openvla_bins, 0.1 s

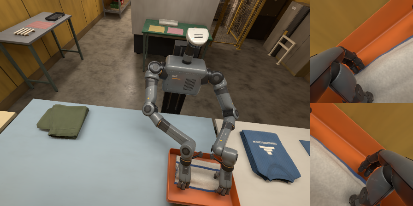R 172 464 849, -8 67 74, -10 73 -68, 56, tips 17 9 123, 27 82 124, 6 81 125, -15 78 121. L 374 492 848, -8 67 74, 10 -73 68, 57, tips 17 -9 123, 27 -82 124, 6 -81 124, -15 -78 121. Base. Camera 959, 8 -67 -74

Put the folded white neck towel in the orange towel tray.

128 129 127 128 128 128 161 128 128 128 128 128 128 128 128 128 128 128 128 128 128 127 128 128 128 161 128 128 128 128 128 128 128 128 128 128 128 128 128 128 128
